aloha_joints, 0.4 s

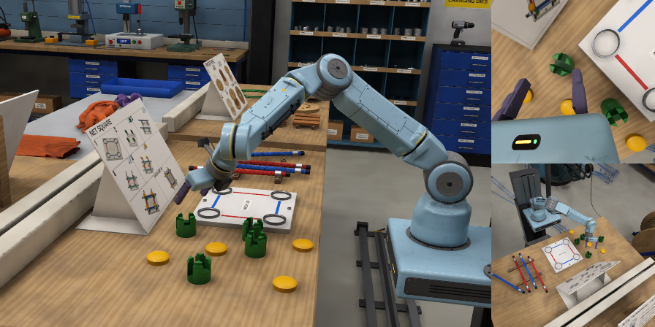R joints 5 50 50 87 122 -80 129, 677 166 115, 48 -33 -81, -57 -82 0, 72. Torso joints 522. Camera 388 1427 616, 14 -94 -31, -99 -16 4
[0.091, 0.878, 0.877, 1.523, 2.121, -1.399, 2.259, 1.00, 0.522]

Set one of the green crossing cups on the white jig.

[0.081, 0.915, 0.848, 1.527, 2.075, -1.364, 2.278, 0.89, 0.522]
